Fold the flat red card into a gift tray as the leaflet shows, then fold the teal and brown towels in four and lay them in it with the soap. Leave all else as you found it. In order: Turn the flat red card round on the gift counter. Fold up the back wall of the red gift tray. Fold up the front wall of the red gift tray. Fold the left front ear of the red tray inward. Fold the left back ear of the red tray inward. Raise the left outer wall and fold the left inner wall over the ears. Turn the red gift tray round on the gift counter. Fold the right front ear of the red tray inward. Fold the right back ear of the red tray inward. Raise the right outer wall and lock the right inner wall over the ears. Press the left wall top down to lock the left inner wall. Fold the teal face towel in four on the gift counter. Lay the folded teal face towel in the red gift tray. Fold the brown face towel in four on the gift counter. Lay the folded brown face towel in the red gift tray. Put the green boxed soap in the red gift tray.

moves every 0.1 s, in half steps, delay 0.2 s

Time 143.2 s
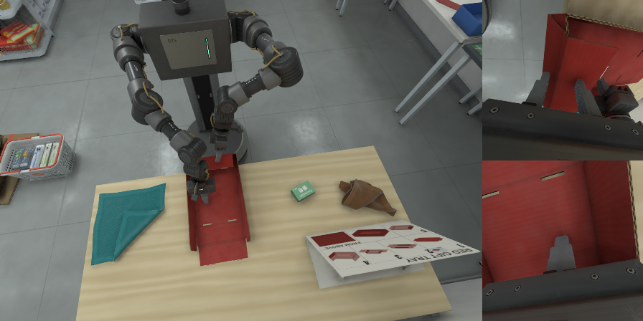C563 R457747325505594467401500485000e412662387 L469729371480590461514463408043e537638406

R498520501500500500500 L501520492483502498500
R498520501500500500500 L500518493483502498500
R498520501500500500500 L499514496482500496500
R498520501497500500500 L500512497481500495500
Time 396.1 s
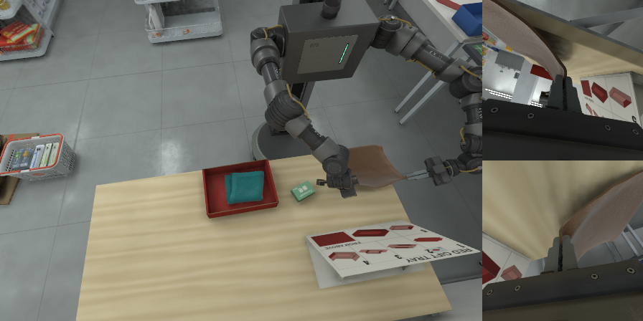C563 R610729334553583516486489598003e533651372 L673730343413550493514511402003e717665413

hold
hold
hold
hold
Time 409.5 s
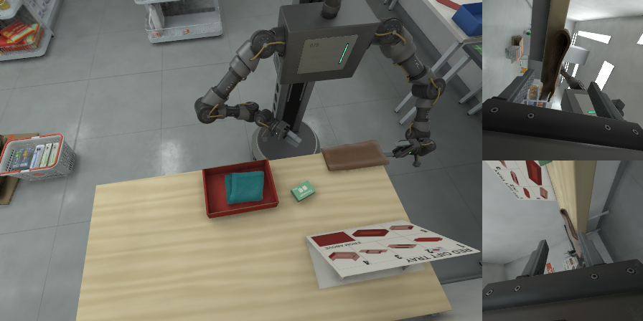C563 R566738393576513437498598517050e455713427 L675747387402483486517401502090e723711452

hold
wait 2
L497500500
L494500499
L489500498
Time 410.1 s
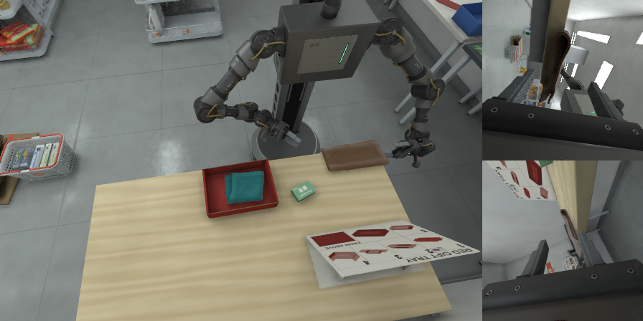C563 R566738393577513437498598517050e454712427 L674747387403483486517402502090e722711452

L484500499
L480500497
L479500496
L478500497
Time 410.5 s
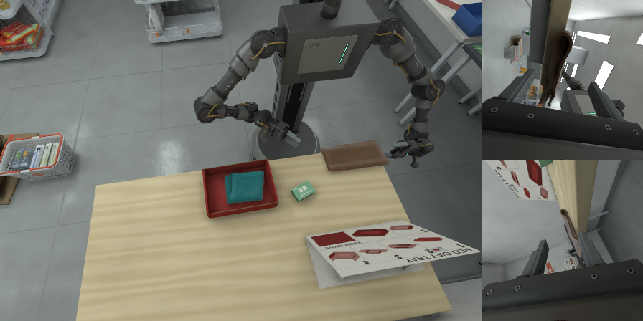C563 R566738393576513437498598517050e454712427 L672747386403483486517402502090e722711451

L478500497
L480500497
L483500498
L488500497
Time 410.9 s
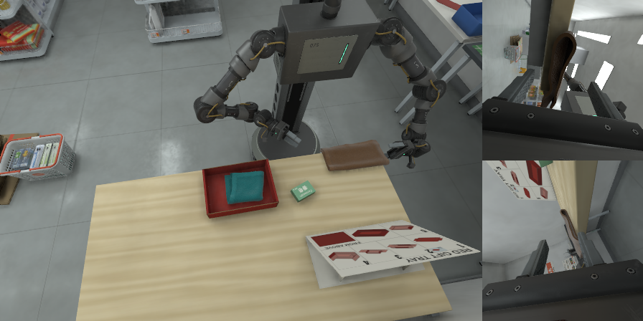C563 R566738393576513437498598517050e454712427 L667747386403483485517402502090e722710449

L493500498
L497500500
hold
hold
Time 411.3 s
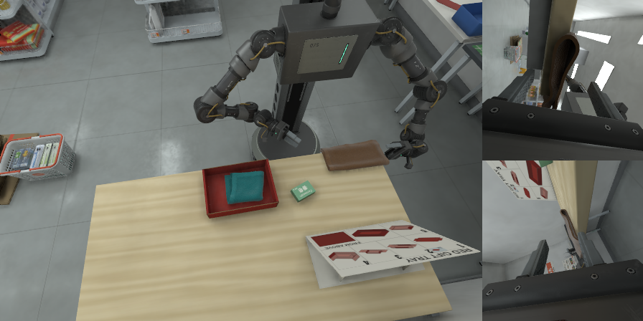C563 R566738393576513437498598517050e454712427 L665747385403483486517402502090e722709448

L500500500500500500493
hold
hold
L500500500500500500493
hold
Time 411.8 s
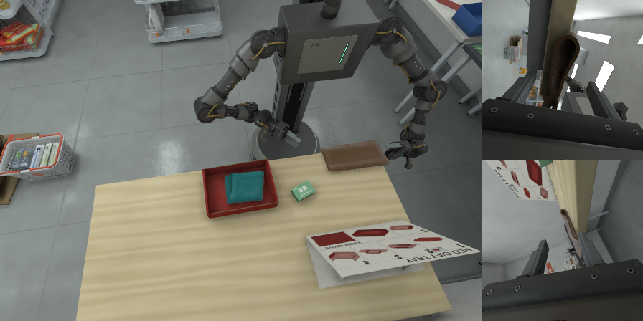C563 R566738393576513437498598517050e454712427 L665747385403483486517402502083e722709447

L500500500500500500493
hold
L500500500500500500493
hold
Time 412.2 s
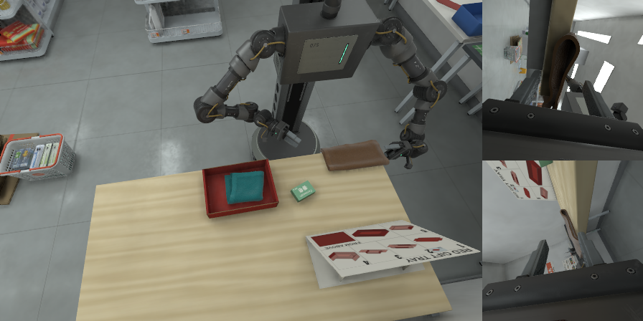C563 R566738393576513437498598517050e454712427 L665747385403483486517402502069e722709447

L498500501500500500493
hold
L500500500500500500493
hold
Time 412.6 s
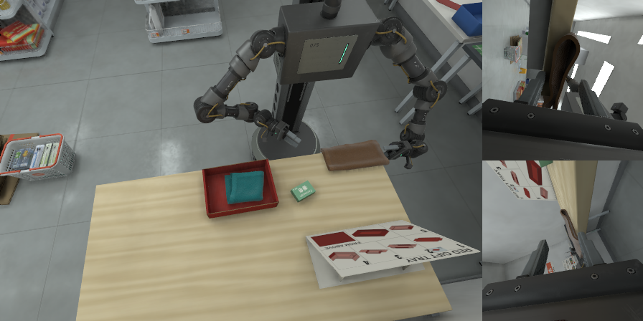C563 R566738393576513437498598517050e454712427 L664747385403483486517402502055e722709447

L500500500500500500493
hold
L500498500500500500493
hold
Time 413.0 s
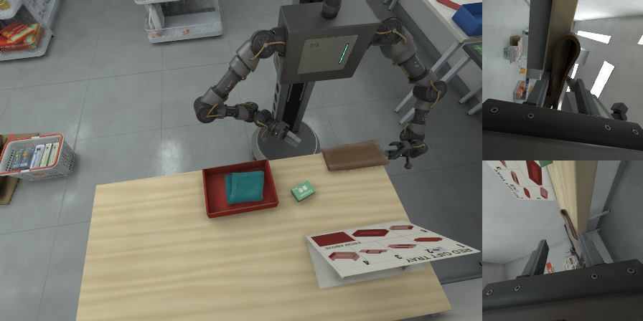C563 R566738393576513437498598517050e454712427 L664747385403483486517402502041e722709447

L500500500500500500493
hold
L500500500500500500493
hold
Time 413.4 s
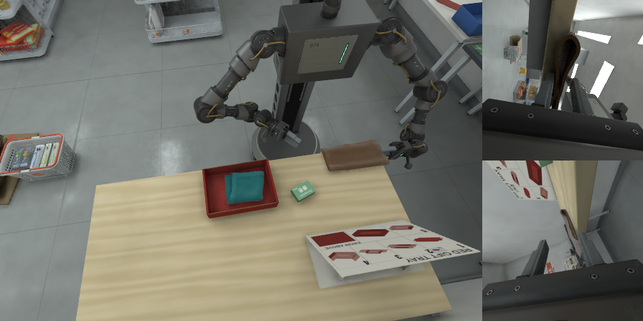C563 R566738393576513437498598517050e454712427 L664747385403483486517402502027e722709447

L500500500500500500493
hold
L500500500500500500495
hold
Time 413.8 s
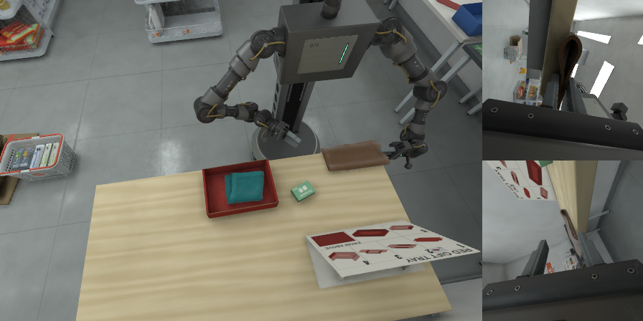C563 R566738393576513437498598517050e454712427 L664747385403483486517402502013e722709447

L500500500500500500497
hold
hold
hold
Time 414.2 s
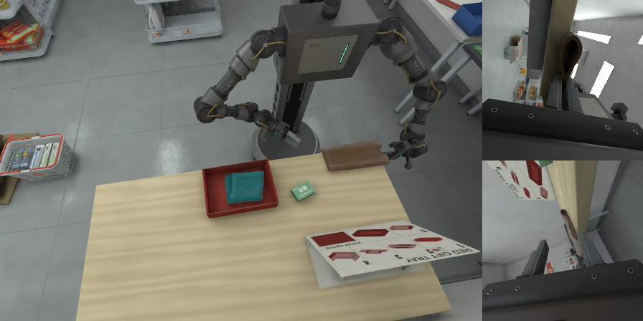C563 R566738393576513437498598517050e454712427 L665747385403483486517402502005e722709447

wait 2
L500498500500500497500
L498496501501502492500
L500494500502502489500
L499492498502500486500
L498492501502500483500
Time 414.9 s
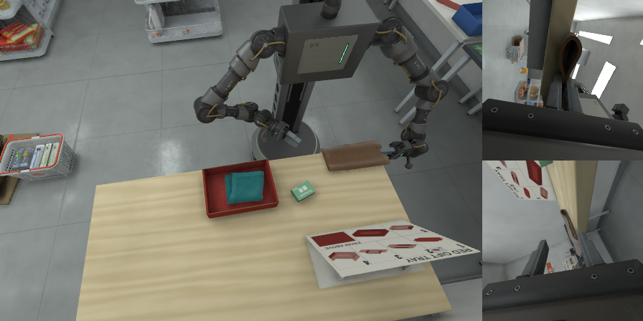C563 R566738393576513437498598517050e454712427 L664747385402485486515401502005e723707446

L500490500503500480500
L500490500505500476500e523414467
L499488498504500472500e523400467
L497486500504500469500e523400480
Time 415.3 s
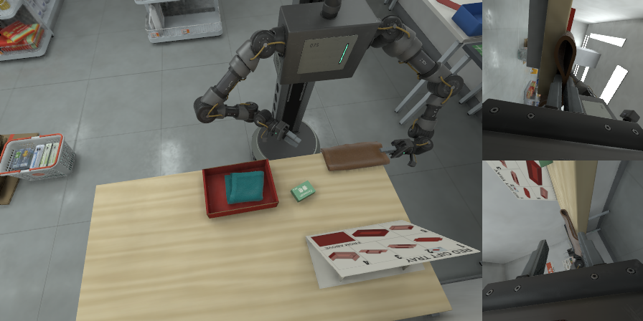C563 R566738393576513437498598517050e454712427 L664745385401499486501400500005e730689440

L494484499506500468500e521402491
L493480500506500465500e518402497
L490478500507502462500e514408502
R500500500 L490478500507502462500e511416504
